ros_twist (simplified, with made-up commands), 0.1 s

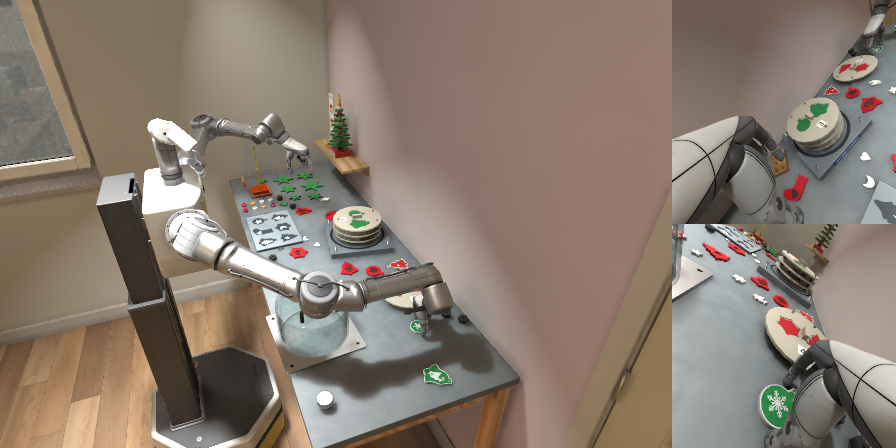R 719 -444 819, 1 1 -100, 28 96 1, 42, tips 12 10 134, 16 89 136, 7 47 80, -11 44 71. L 545 319 1083, 0 0 -100, -90 43 0, 43, tips 12 -10 134, 16 -91 135, 7 -47 80, -11 -44 71. Base. Camera 144 -1330 1845, 27 81 -52, 94 -34 -3

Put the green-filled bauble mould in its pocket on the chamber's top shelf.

right_twist: {linear: {x: 0.003, y: 0.002, z: -0.005}, angular: {x: 0.00, y: 0.00, z: 0.00}}
right_gripper: {position: 0.038}
right_thumb: {thumb_x: 0.000, thumb_y: 0.000, thumb_z: 0.000}
right_index: {index_x: 0.000, index_y: -0.027, index_z: 0.000}
right_middle: {middle_x: 0.000, middle_y: 0.000, middle_z: 0.000}
right_ring: {ring_x: 0.000, ring_y: 0.000, ring_z: 0.000}
left_twist: {linear: {x: 0.000, y: 0.000, z: 0.000}, angular: {x: 0.00, y: 0.00, z: 0.00}}
left_gripper: {position: 0.043}
left_thumb: {thumb_x: 0.000, thumb_y: 0.000, thumb_z: 0.000}
left_index: {index_x: 0.000, index_y: 0.000, index_z: 0.000}
left_middle: {middle_x: 0.000, middle_y: 0.000, middle_z: 0.000}
left_ring: {ring_x: 0.000, ring_y: 0.000, ring_z: 0.000}
cmd_vel: {linear: {x: 0.000, y: 0.000}, angular: {z: 0.00}}
